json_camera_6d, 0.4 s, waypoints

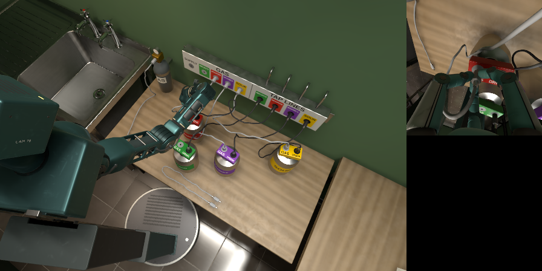R -82 -127 1204, -19 44 88, 68 70 -20, 11, tips 0 -10 149, 15 9 150, -12 7 148. Base. Camera 1293, -2 -41 -91
{"arm": {"position": [-0.082, -0.127, 1.204], "rotation": [0.706, -0.560, 0.434, 0.681, 0.704, -0.200], "gripper": 0.011, "thumb": [0.000, -0.010, 0.149], "index": [0.015, 0.009, 0.150], "middle": [-0.012, 0.007, 0.148]}, "base": [0.000, 0.000, 0.000]}

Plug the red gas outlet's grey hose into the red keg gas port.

{"arm": {"position": [-0.082, -0.121, 1.222], "rotation": [0.706, -0.558, 0.436, 0.681, 0.704, -0.201], "gripper": 0.042, "thumb": [-0.003, 0.024, 0.120], "index": [-0.025, -0.013, 0.113], "middle": [0.029, -0.022, 0.099]}, "base": [0.000, 0.000, 0.000]}
